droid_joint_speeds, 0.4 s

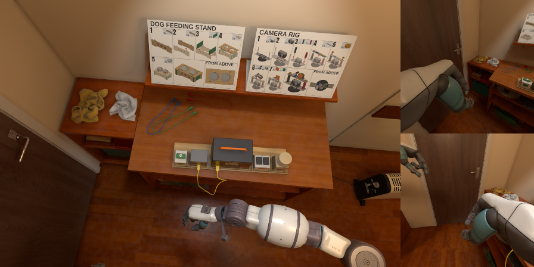R joints 148 56 -113 108 123 -32 9, 737 -97 979, -17 48 -86, 82 55 15, 5, tips 21 40 153, 24 76 155, 9 54 93. L joints 139 73 -84 127 64 -67 91, 715 261 1084, 31 -41 -86, -91 -39 -14, 11, tips 22 -36 153, 23 -80 155, 9 -54 93. Torso joints 291. Base. Camera 673 -107 2181, 34 -17 -93, -42 -91 1

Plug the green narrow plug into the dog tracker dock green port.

[-0.01, 0.00, 0.00, -0.01, 0.00, 0.00, -0.01, 0.96, 0.000, 0.000, 0.000, 0.000, 0.000, 0.000, 0.000, 0.000, 0.000, 0.00, 0.00, 0.00, 0.00, 0.00, 0.00, 0.00, 0.91, 0.000, 0.000, 0.000, 0.000, 0.000, 0.000, 0.000, 0.000, 0.000, 0.000, 0.084, 0.036, -0.078]
